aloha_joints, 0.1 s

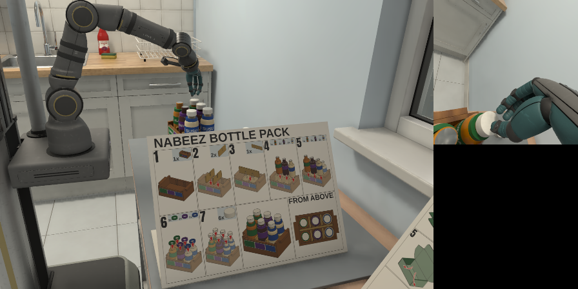R joints -11 11 -4 102 37 44 -64, 499 136 201, 0 0 -100, 65 76 0, 12, tips 13 28 104, 18 51 105, 3 52 105. Torso joints 486. Base. Camera 240 -1138 540, 25 89 -39, 97 -26 2
[-0.192, 0.192, -0.077, 1.777, 0.647, 0.776, -1.116, 0.14, 0.013, 0.028, 0.104, 0.018, 0.051, 0.105, 0.003, 0.052, 0.105, 0.486, 0.000, 0.000, 0.000]

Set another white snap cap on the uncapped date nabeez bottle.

[-0.191, 0.205, -0.080, 1.750, 0.642, 0.789, -1.102, 0.18, 0.013, 0.024, 0.105, 0.018, 0.054, 0.105, 0.003, 0.055, 0.105, 0.486, 0.000, 0.000, 0.000]
